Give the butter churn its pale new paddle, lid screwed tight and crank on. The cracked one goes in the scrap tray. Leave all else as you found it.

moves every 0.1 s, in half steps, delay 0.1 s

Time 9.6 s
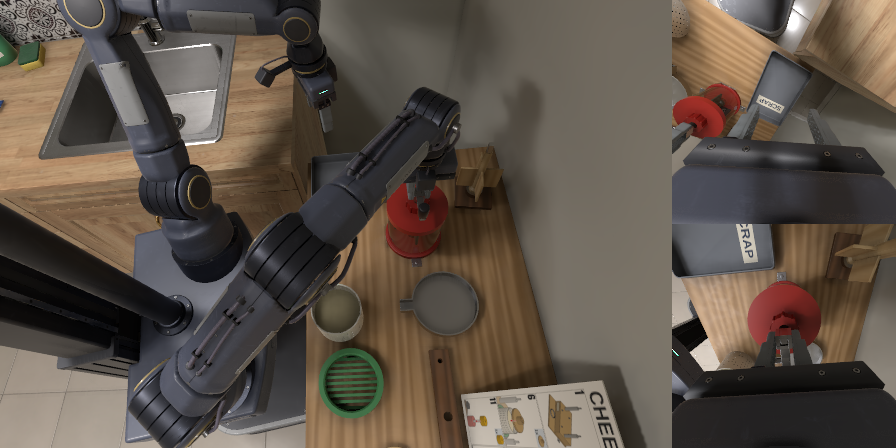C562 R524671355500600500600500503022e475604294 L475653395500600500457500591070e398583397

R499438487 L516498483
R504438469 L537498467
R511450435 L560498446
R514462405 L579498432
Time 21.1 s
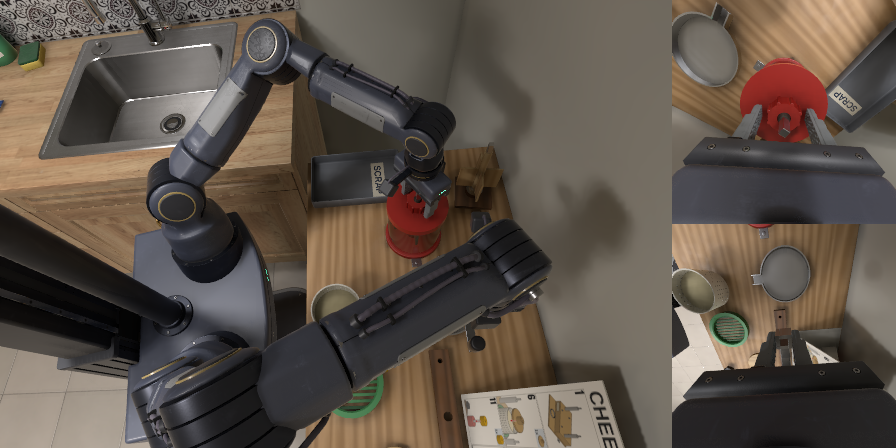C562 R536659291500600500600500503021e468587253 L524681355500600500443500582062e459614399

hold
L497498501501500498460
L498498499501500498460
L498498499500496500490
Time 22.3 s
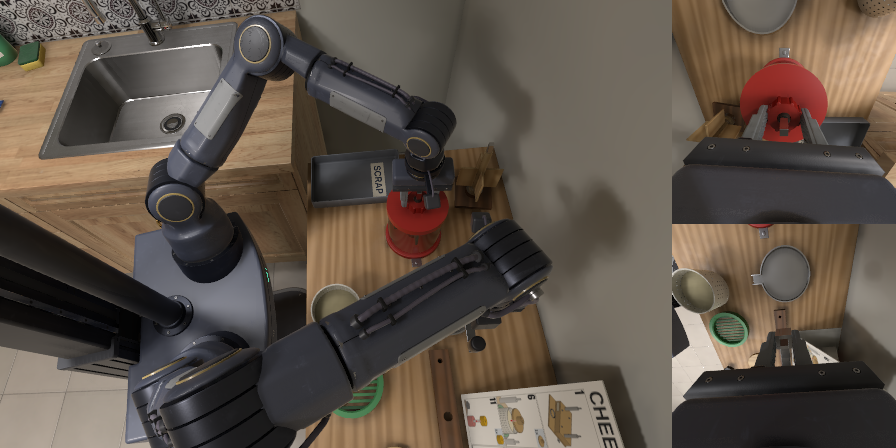C562 R536659291500600500600500503021e468587253 L524681355499600500401499483046e458608394

L497496501501394498500e494486487
L496496500501392498500
L496496500501394498500
L496496500501392498500
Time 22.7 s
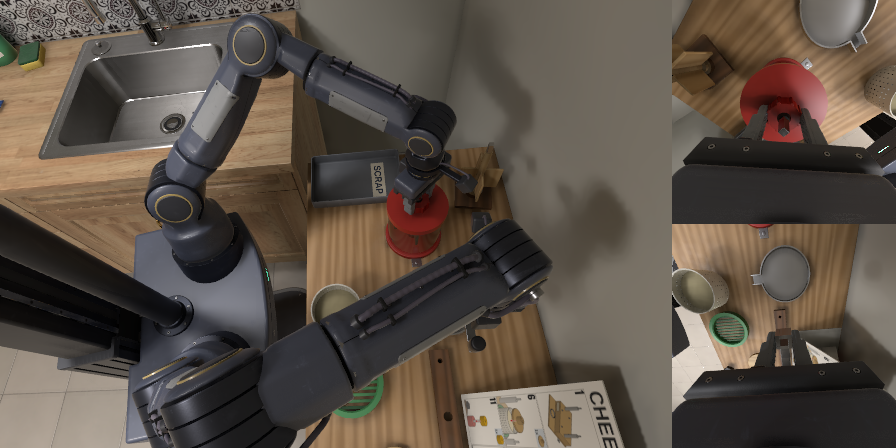C562 R536659291500600500600500503021e468587253 L525681355499600499444499417046e456604390

L496496500501392498500
L496496500503392499500e497484481
L494496500503392499500
L494496500503392499500
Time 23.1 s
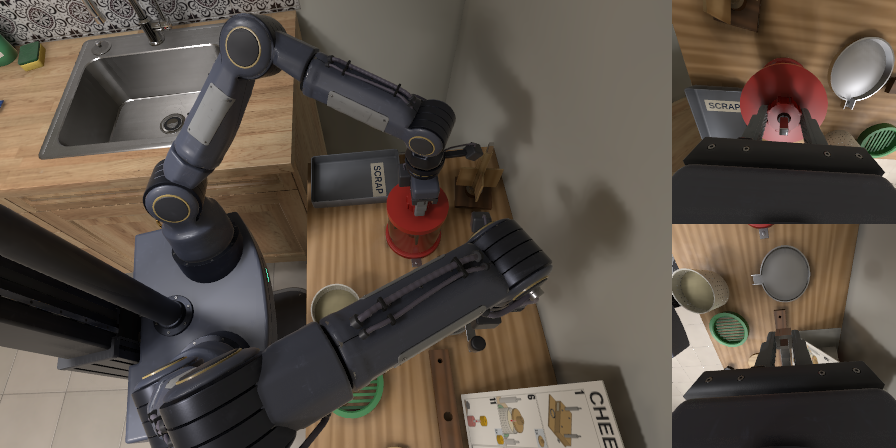C562 R536659291500600500600500503021e468587253 L525681355500600499522499402046e455600386

L494496498503392499500
L494496498502394501500
L494494498502394501500e498490478
L494494498502394501500
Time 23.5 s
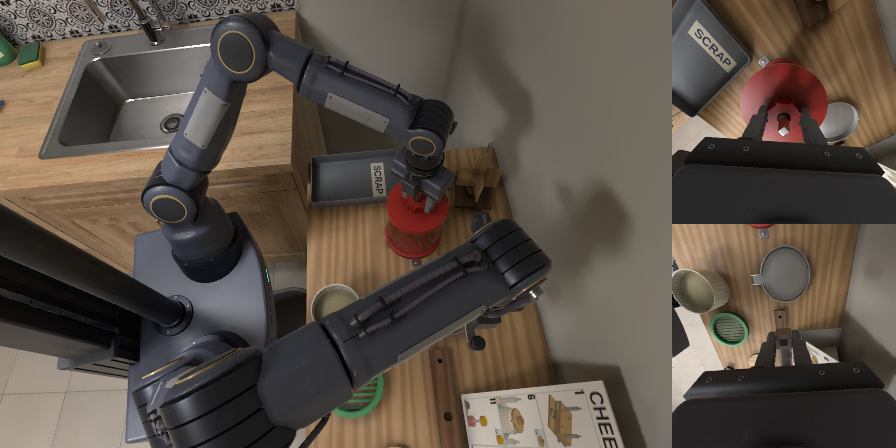C562 R536659291500600500600500503021e468587253 L525681356500600499586499449046e454597381

L494494498502392501500
L494494498502394501500
L494494498500394500500
L495494496500398500500e500494478
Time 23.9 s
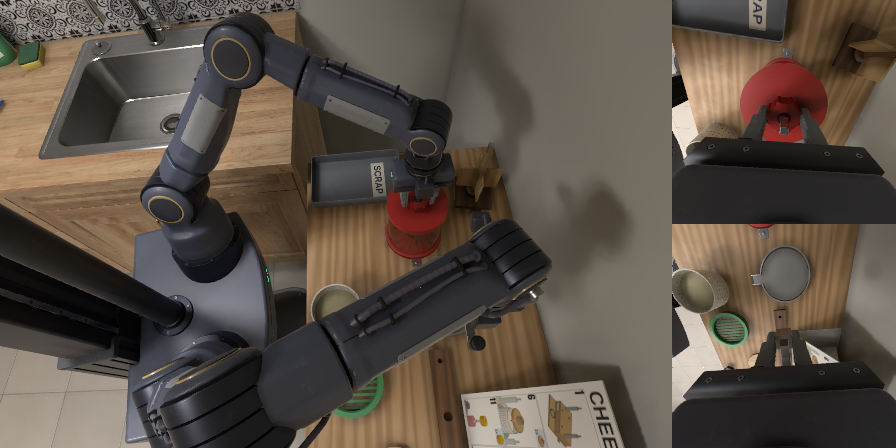C562 R536659291500600500600500503021e468587253 L524681356500600500596500527046e453594376

L497494497500414500500
L496494499500434500500
L496496499500464500500
hold
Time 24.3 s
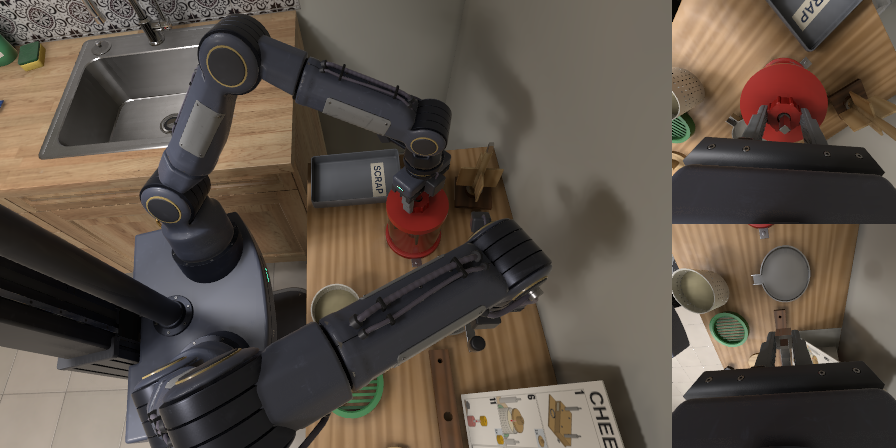C562 R536659291500600500600500503021e468587253 L524680355500600500572500570046e452593373

hold
L498480499500504500500
L498458499500510500500
L498432499500528500500
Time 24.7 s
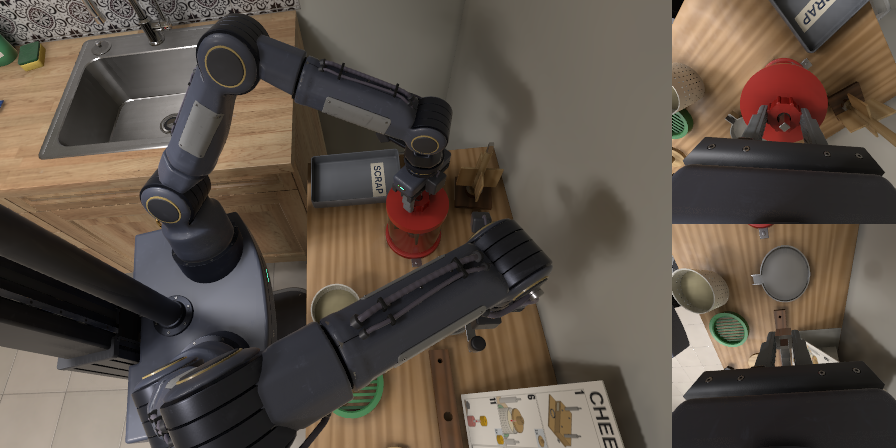C562 R536659291500600500600500503021e468587253 L524676355500600500574500568046e451592373

L496416499500544500500
L492412499500552500500
L483426495500550500500
L458454487500550500500
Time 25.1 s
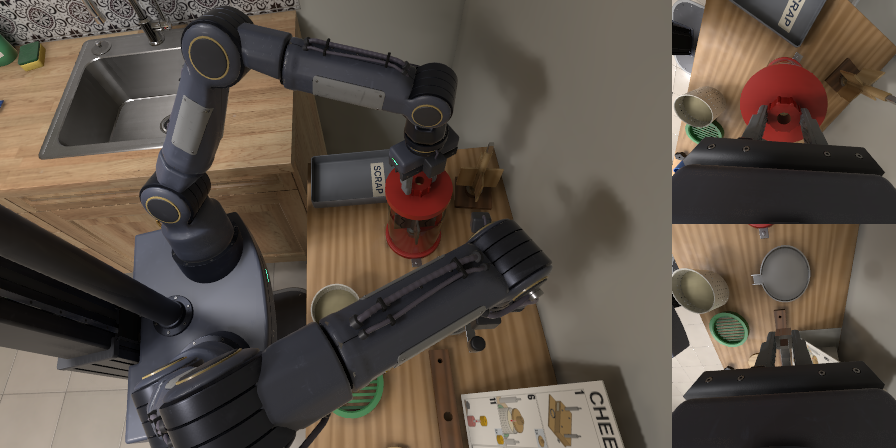C562 R536659291500600500600500503021e468587253 L523659355500600500593500538046e447589374

L431484479500554500500
L407508474500560500500
L398524470499566502500e439476528
L402548470501570503500e455486525
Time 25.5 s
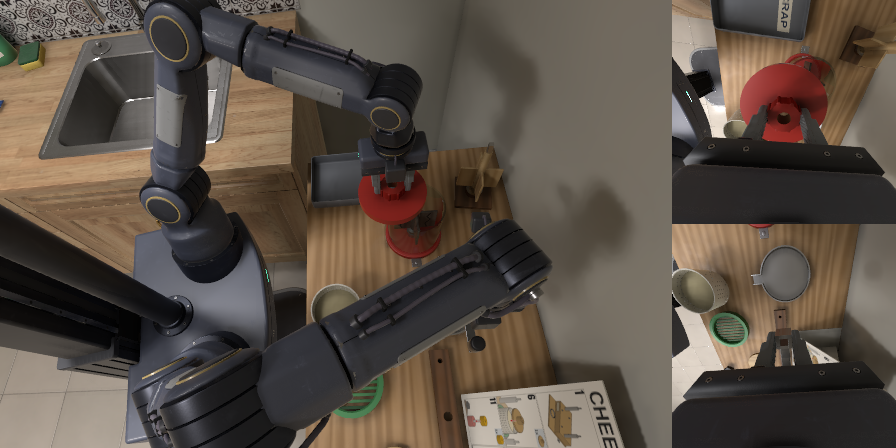C562 R535659291500600500600500503021e468587253 L504659349501600500600499493046e433583379

L416570473502570501500
L425584477499570502500
L433592480499568502500
L447600483500568500500
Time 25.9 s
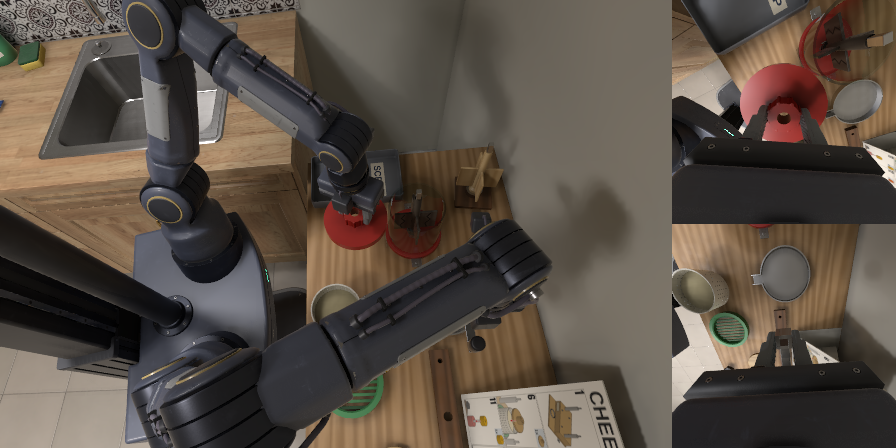C562 R536659291500600500600500503021e468587253 L488678344500600500582500443046e430582382

L462604487500568500500
L477608493499566502500
L490604498500562500500
L496588500500552500500
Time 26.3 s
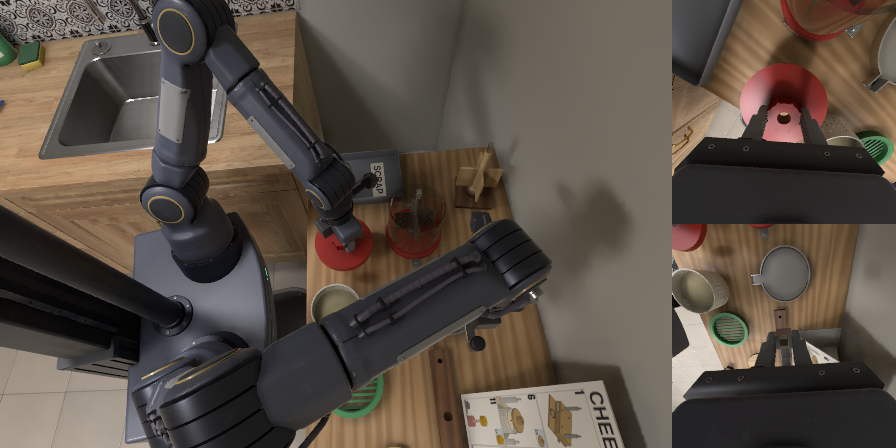C562 R536659291500600500600500503021e468587253 L483701342500600500545500410046e442588382

L498562499500538500500e550536505
L498542499500522500500
L498528499
L498518499
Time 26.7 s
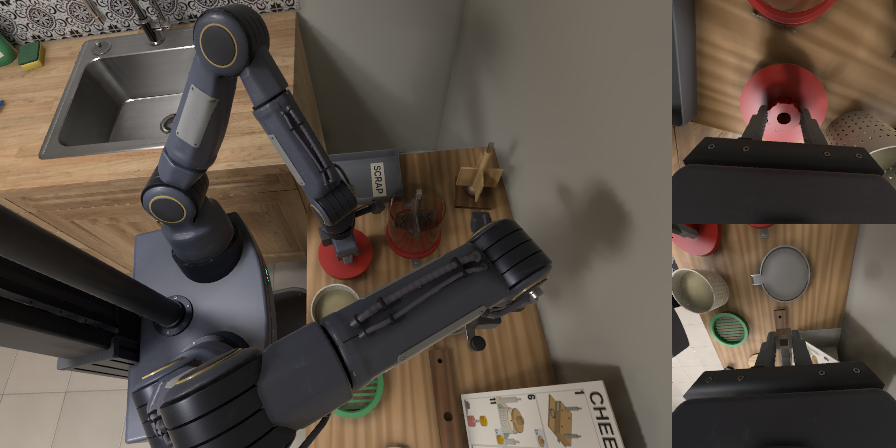C562 R536659291500600500600500503021e468587253 L483712342500600500527500404046e450594382

L497516501
L500510500
hold
hold
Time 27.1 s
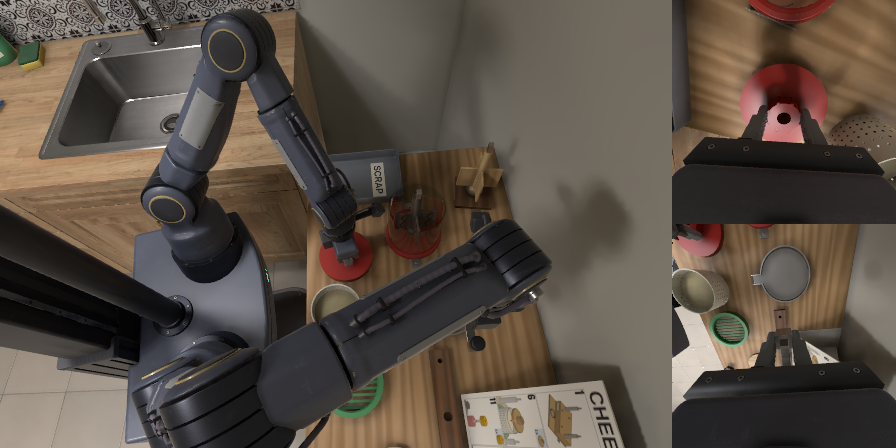C562 R536659291500600500600500503021e468587253 L483715342500600500527500404046e452595381

L498498499500500500500
hold
hold
hold
L498498499500500500514
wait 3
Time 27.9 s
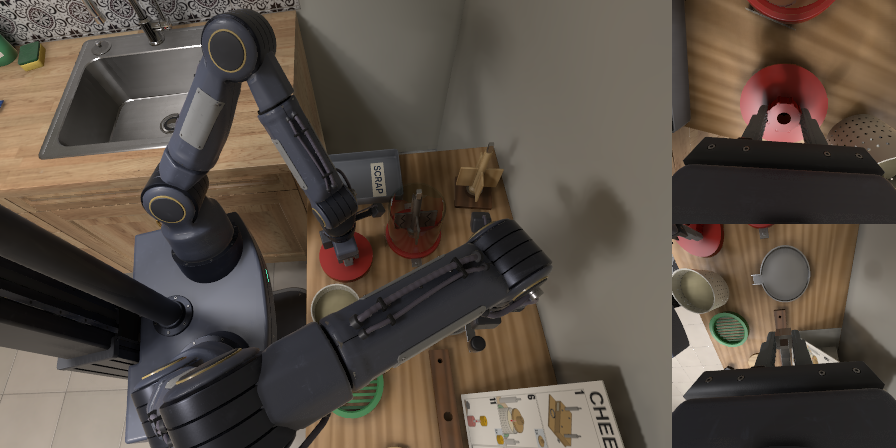C562 R536659291500600500600500503021e468587253 L483715342500600500527500404060e452595381

hold
L497482501
L499458502501498498500
L514442501504492489500
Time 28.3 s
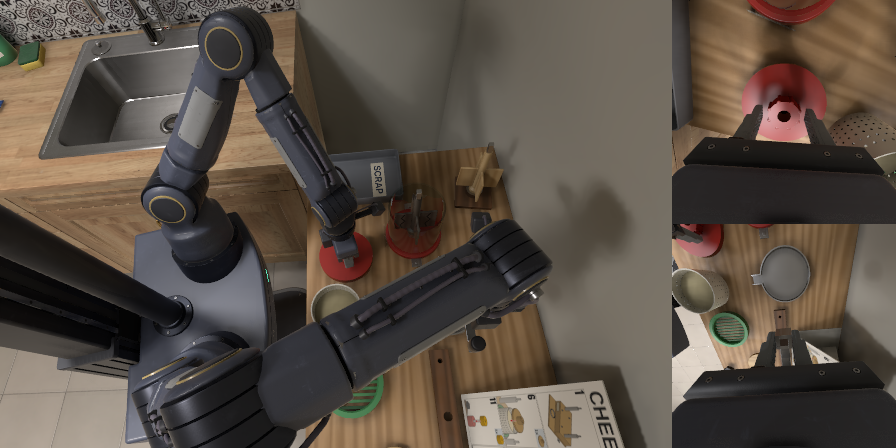C562 R536659291500600500600500503021e468587253 L483710342500600500528500404060e449593382

L533436503508486475500
L556430505516476459500
L576420509524466445500
L584412510531460439500e473470427
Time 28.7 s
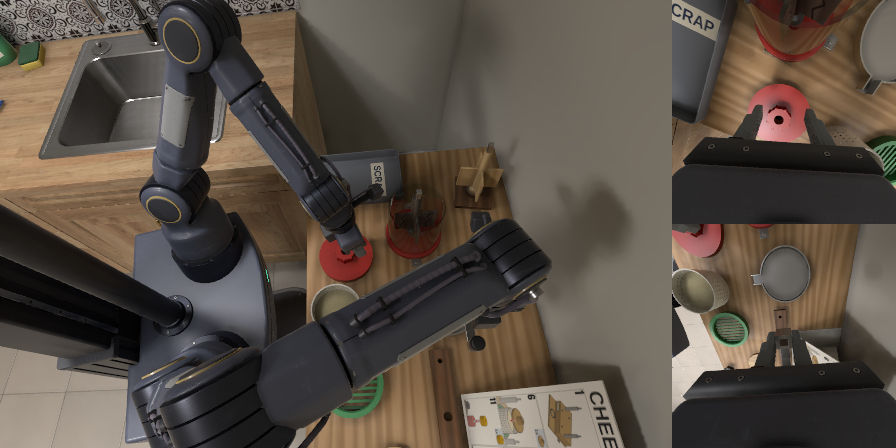C562 R536659291500600500600500503021e468587253 L494695343527595514544501410060e439584374

L588408511538460438500e494484422
L585412514540462443500
L581416517540462447500
L569448526533472461500
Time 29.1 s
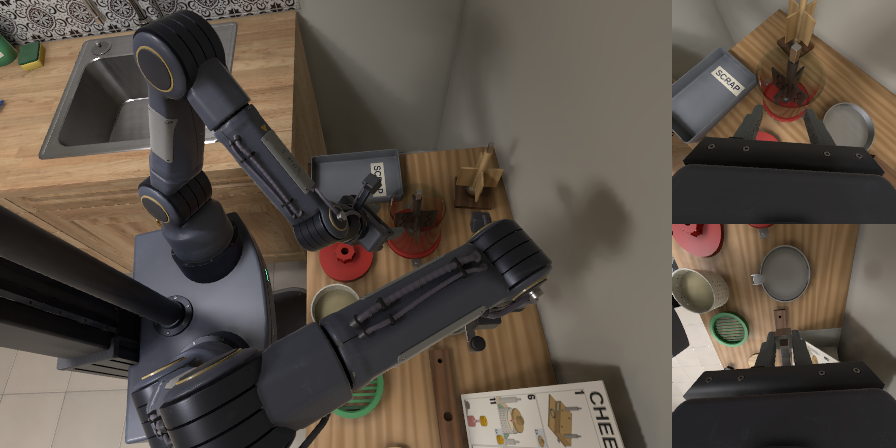C562 R536659291500600500600500503021e468587253 L513676347553569550569500427060e440583357

L557486536522484477500
L544516541511492489500
L536528540
L528530533
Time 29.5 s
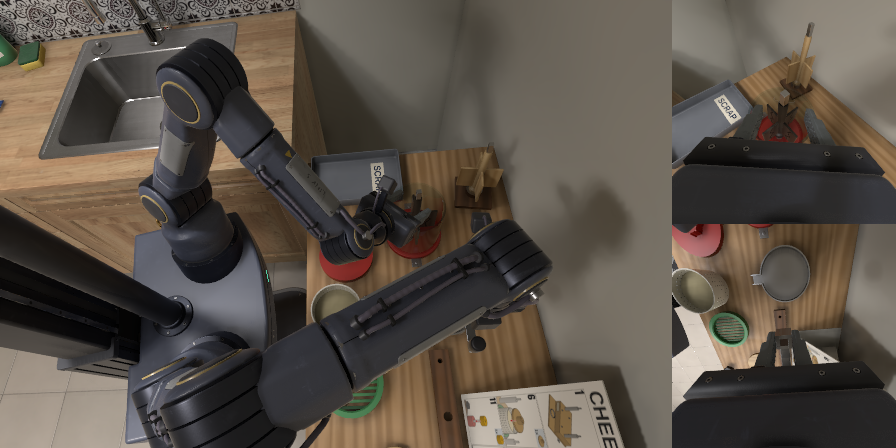C562 R536659291500600500600500503021e468587253 L524678354555557561574500433060e448587352

L521526528
L511514515
L502504505
hold
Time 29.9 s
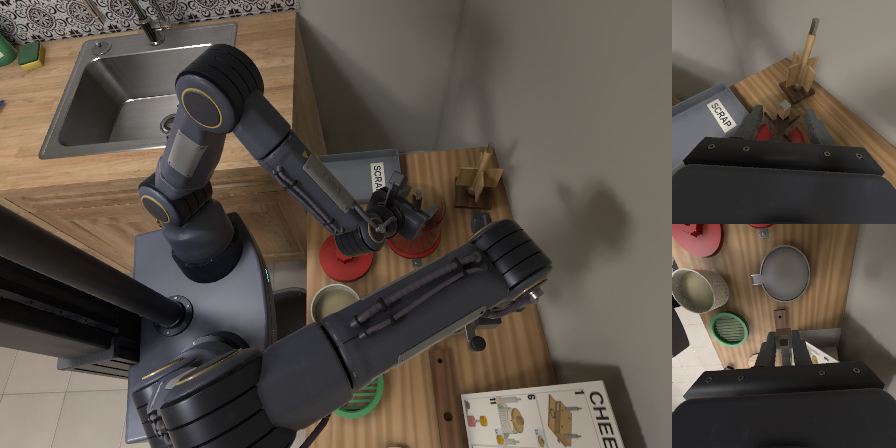C562 R536659291500600500600500503021e468587253 L527681358555557561574500433060e451589352

L497498501
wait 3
L497500501500500500460
L498500499500500500460
L498498499500500500460
hold
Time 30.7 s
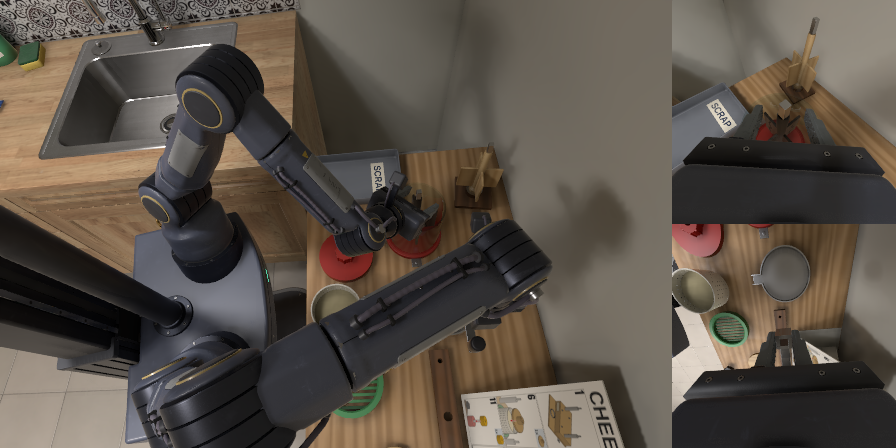C562 R536659291500600500600500503021e468587253 L527681358555557561574500433056e451590352

L497498501500500500460
L497500501500500500460
L497498501500500500473
hold
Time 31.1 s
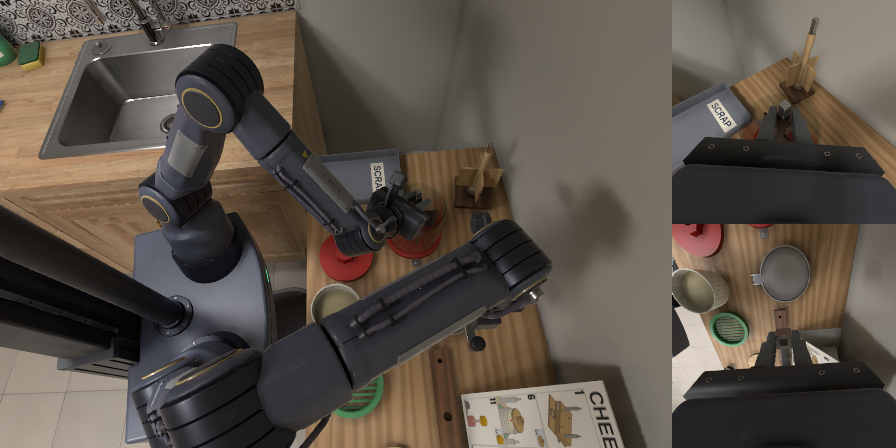C562 R536659291500600500600500503021e468587253 L527681358555558561574500433017e451589352

hold
hold
L497492501
L497478501
L497460501
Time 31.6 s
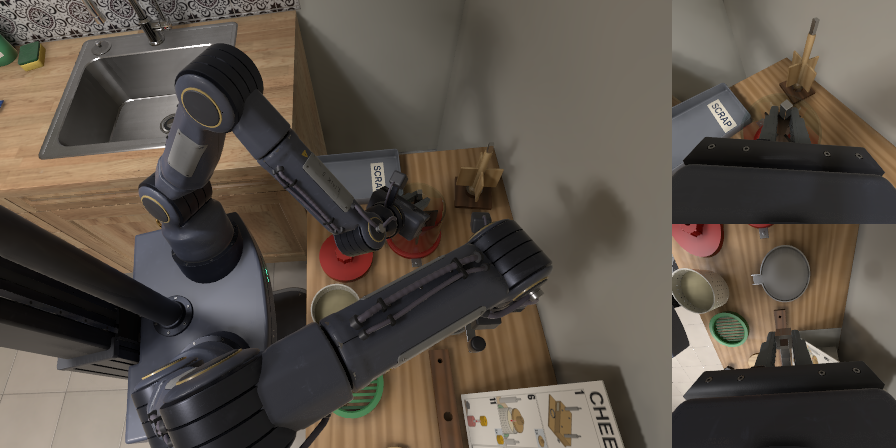C562 R536659291500600500600500503021e468587253 L527680358555558561574500433016e450589353

L497442501
L497428501
L497406501
L497392501
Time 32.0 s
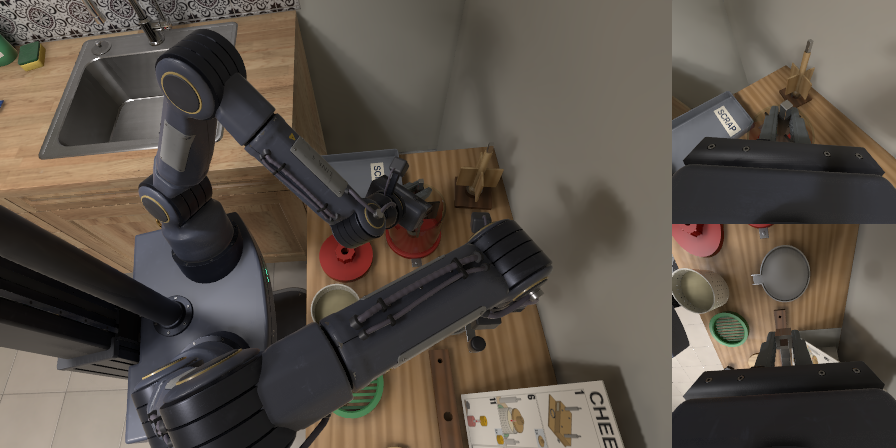C562 R536659291500600500600500503021e468587253 L527667358555558560574500433016e442583357

L497384501
L497394503500502500500
L493416506496504505500
L489448517486508514500
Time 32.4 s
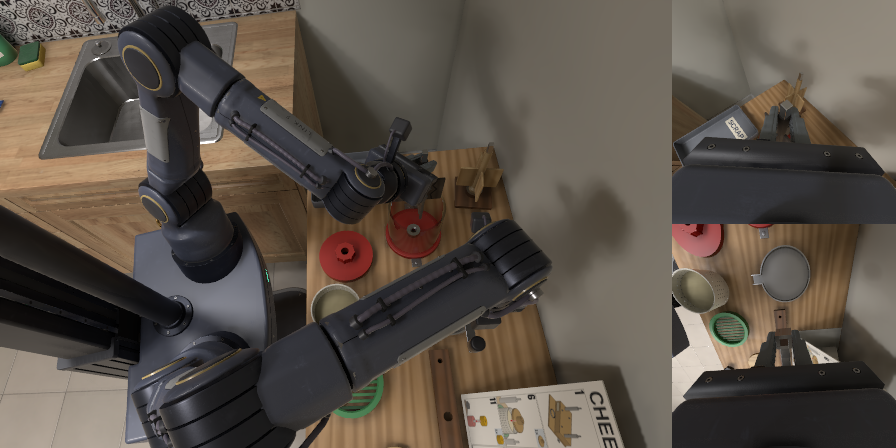C562 R536659291500600500600500503021e468587253 L526644359555559559573500432016e432579363

L484480530475516525500
L476512540469524535500
L468530548464530548500
L465538551461534554500
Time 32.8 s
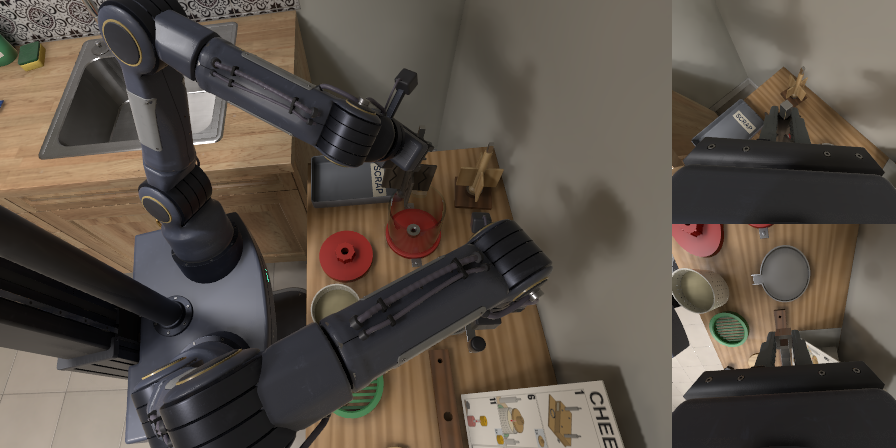C562 R536659291500600500600500503021e468587253 L522642365547580538563501422016e425578376

L462544552464536557500
L458556552467536560500
L458574552471534562500
L460586551477532558500
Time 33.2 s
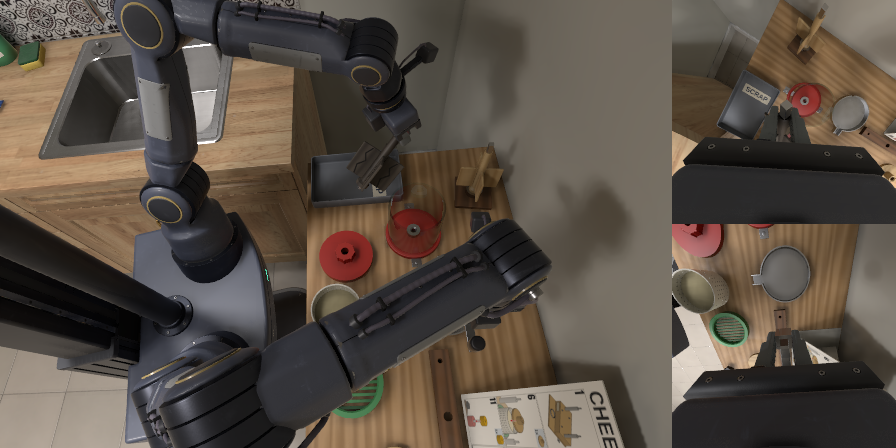C562 R536659291500600500600500503021e468587253 L514653377513599506540500409016e432584385

L464596548483530553500
L465600544487526549500e582566533
L468602543490524546500
L470598542494522543500
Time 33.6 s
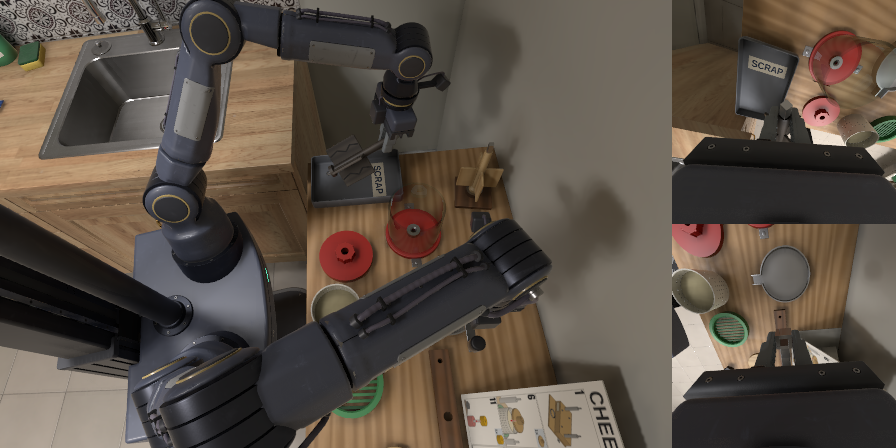C562 R536659291500600500600500503021e468587253 L507674387474596494520500402016e449598391

L472590538496520542500
L476574533497518535500
L481554525499514525500
L487534516500508515500
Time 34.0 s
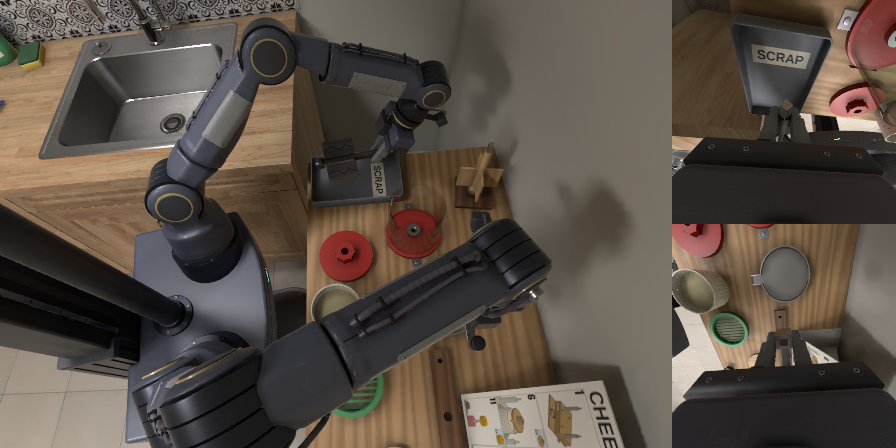C562 R536659291500600500600500503021e468587253 L502693396446584497505499400016e462612393

L493512506501504507500
hold
hold
hold
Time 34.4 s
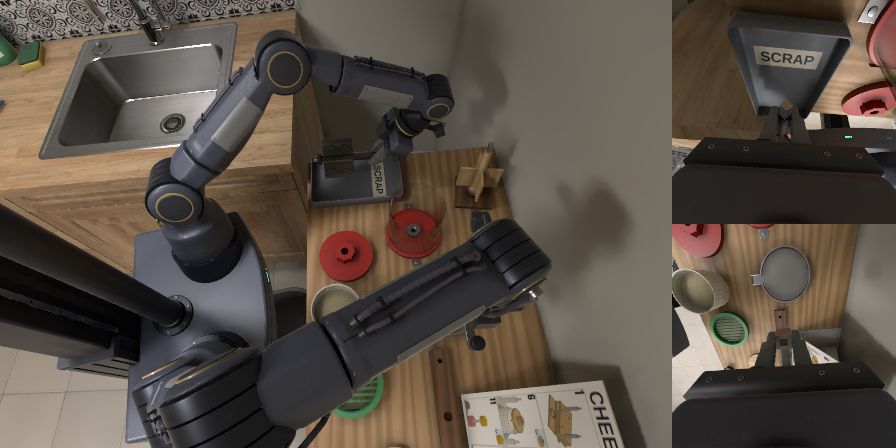C562 R536659291500600500600500503021e468587253 L501696397442582499502500400016e463614393

hold
L498522499
L498546499
L498564499
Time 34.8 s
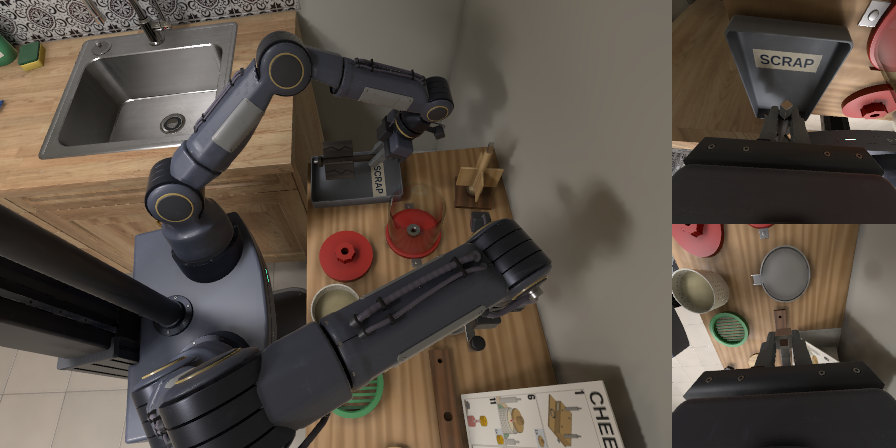C562 R536659291500600500600500503021e468587253 L501701397442582499502500400016e465617393

L499564497
L498550499
L498532499
L498520499
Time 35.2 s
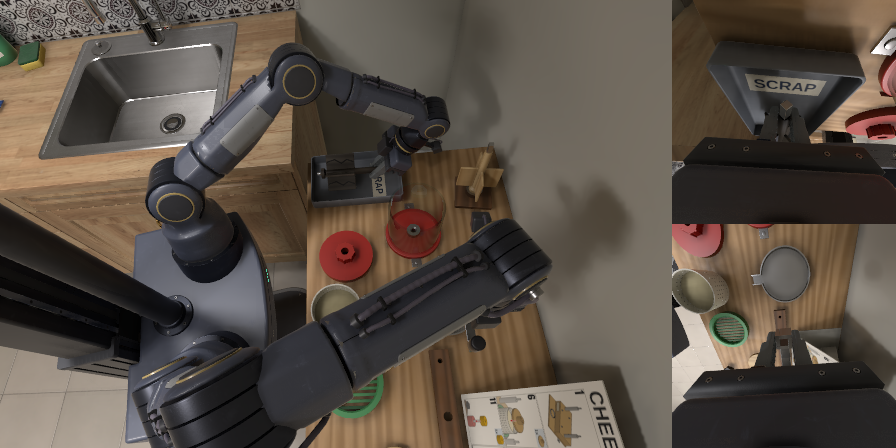C562 R536659291500600500600500503021e468587253 L501712397443582499503500400016e468623393

L498516499
hold
L498502499
R498498499
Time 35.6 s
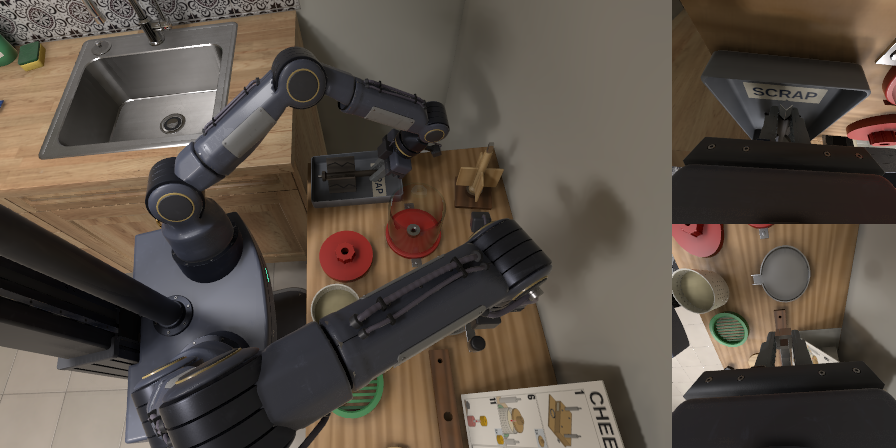C562 R536659291500600500600500503021e468587253 L501715397442581499503500400016e469624393

hold
L498498499500500500500
hold
hold
hold
L498498499500500500536
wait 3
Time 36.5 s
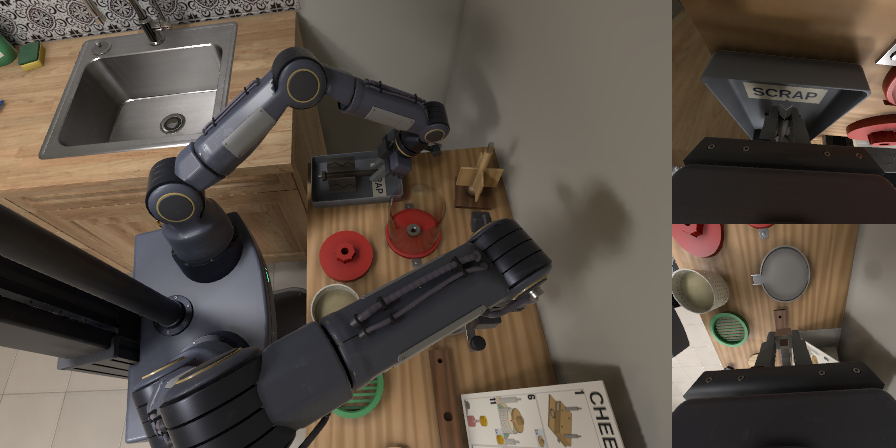C562 R536659291500600500600500503021e468587253 L501715397442581499503500400018e469624393

hold
hold
hold
L507486499499500497500
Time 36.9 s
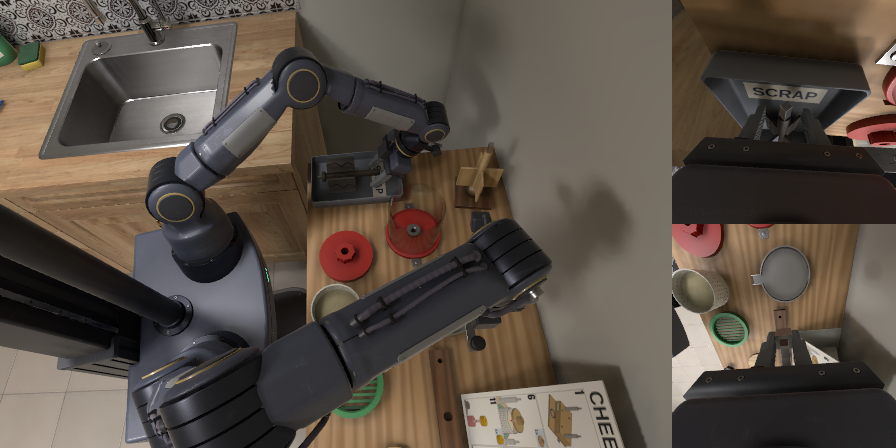C562 R536659291500600500600500503021e468587253 L501714397442581499503500400052e469624393

L520470497
L543450496499500491500
L562438490501498481500
L576430483502496468500
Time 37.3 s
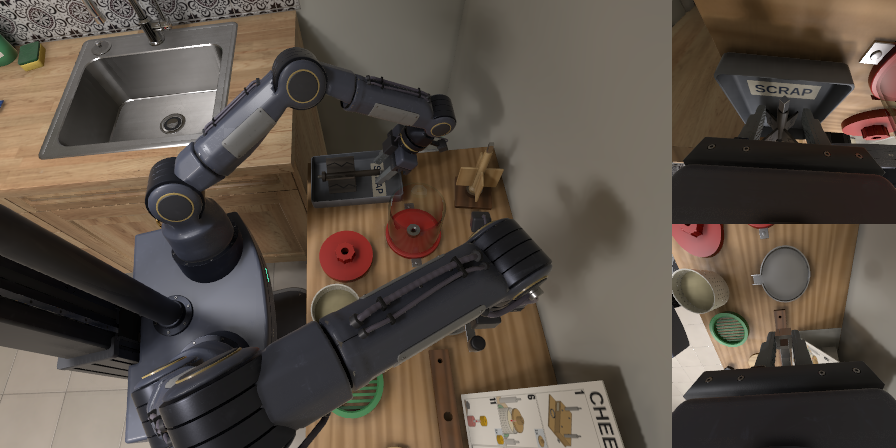C562 R536659291500600500600500503021e468587253 L508707396446584498503500400052e469622391

L584430478503494460500
L591430476503494456500
L589432475503494456500
L591430476503494456500
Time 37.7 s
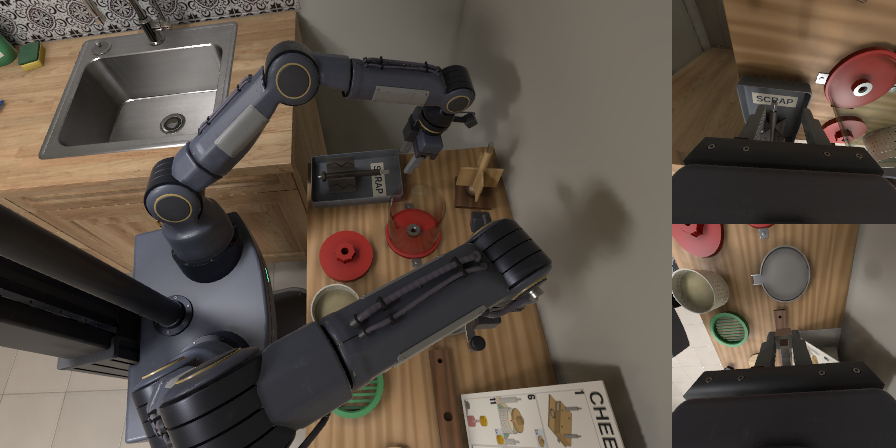C562 R536659291500600500600500503021e468587253 L527692392473596498507500400052e466615387

L591428476503494454500
L589430475504494457500
L591426478504494457500
L586430478504494457500
